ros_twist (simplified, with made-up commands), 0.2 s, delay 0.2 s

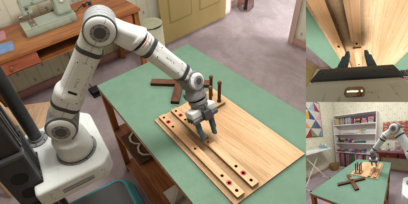R 529 -246 66, 3 -40 -92, 100 8 0, 45. Base. Camera 115 -828 873, 26 71 -65, 88 -45 -14

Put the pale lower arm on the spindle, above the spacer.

twist: {linear: {x: 0.000, y: -0.004, z: -0.074}, angular: {x: 0.00, y: 0.00, z: 0.00}}
gripper: {position: 0.045}
cmd_vel: {linear: {x: 0.000, y: 0.000}, angular: {z: 0.00}}
